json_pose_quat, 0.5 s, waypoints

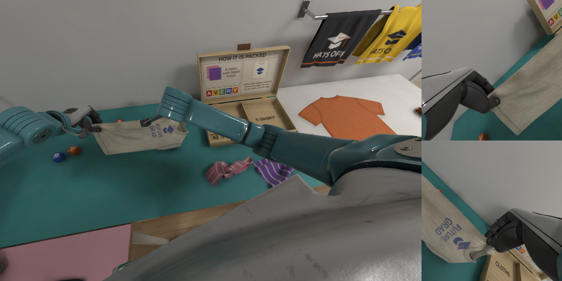R 534 -94 990, 17 -3 -99, 96 -22 17, 0, tips 12 45 122, 21 55 125, 5 57 126. L 608 171 983, 17 -6 -98, -93 32 -18, 1, tips 18 -40 123, 20 -57 125, 4 -55 124. Base. Head -26 56. Camera 109 -32 1425, 50 -25 -83, -44 -90 0
{"right": {"position": [0.534, -0.094, 0.990], "rotation": [0.065, 0.777, 0.623, 0.056], "gripper": 0.000, "thumb": [0.012, 0.045, 0.122], "index": [0.021, 0.055, 0.125], "middle": [0.005, 0.057, 0.126]}, "left": {"position": [0.608, 0.171, 0.983], "rotation": [0.052, -0.579, 0.811, -0.071], "gripper": 0.001, "thumb": [0.018, -0.040, 0.123], "index": [0.020, -0.057, 0.125], "middle": [0.004, -0.055, 0.124]}, "base": [0.000, 0.000, 0.000], "head": [-0.460, 0.972]}

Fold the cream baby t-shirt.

{"right": {"position": [0.494, -0.083, 0.952], "rotation": [0.065, 0.778, 0.623, 0.056], "thumb": [0.021, 0.078, 0.103], "index": [0.019, 0.030, 0.111], "middle": [0.005, 0.042, 0.118]}, "left": {"position": [0.569, 0.182, 0.944], "rotation": [0.051, -0.578, 0.811, -0.070], "gripper": 0.000, "thumb": [0.017, -0.053, 0.118], "index": [0.020, -0.046, 0.121], "middle": [0.004, -0.052, 0.123]}, "head": [-0.458, 0.973]}
